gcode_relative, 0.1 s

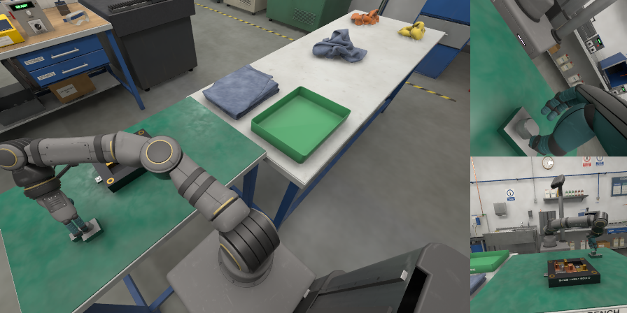R 419 276 64, 0 18 -98, -100 2 0, 33, tips 12 17 105, 20 62 106, 5 63 106. Base. Camera -7 107 598, 44 -43 -79, -70 -71 0

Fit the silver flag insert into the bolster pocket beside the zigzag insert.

G91 G1 X0.3 Y-0.1 Z-3.8 A0.0 B0.0 C0.0 S33.5
